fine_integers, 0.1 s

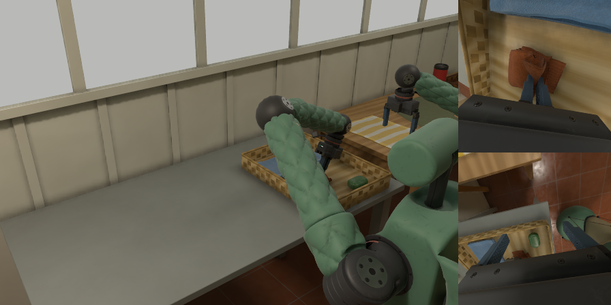R 498 -530 232, 0 0 -100, -100 2 0, 110. L 652 -275 52, 1 42 -91, -3 -91 -42, 7. Base. Camera -366 925 932, 72 -53 -46, -60 -80 -2
49772,-52959,23239,-21967,22434,74,11000,65183,-27543,5216,-27090,397,-80,737,0,0,0

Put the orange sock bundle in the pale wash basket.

49774,-52989,23223,-21962,22428,79,11000,65116,-28336,7590,-27372,399,-83,4037,1,3,2
